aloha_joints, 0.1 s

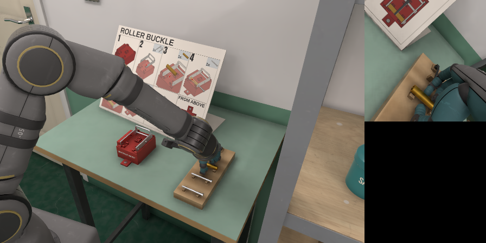R joints 28 25 -19 112 70 26 -89, 432 -281 20, 0 0 -100, 97 -25 0, 9, tips 14 24 90, 14 54 92, 5 37 63. Torso joints 503. Base. Camera -126 -399 573, 77 27 -58, 33 -95 0
[0.496, 0.441, -0.326, 1.956, 1.227, 0.453, -1.555, 0.11, 0.014, 0.024, 0.090, 0.014, 0.054, 0.092, 0.005, 0.037, 0.063, 0.503, 0.000, 0.000, 0.000]

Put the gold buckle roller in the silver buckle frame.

[0.494, 0.441, -0.326, 1.956, 1.227, 0.452, -1.552, 0.09, 0.015, 0.027, 0.090, 0.015, 0.051, 0.092, 0.005, 0.037, 0.063, 0.503, 0.000, 0.000, 0.000]
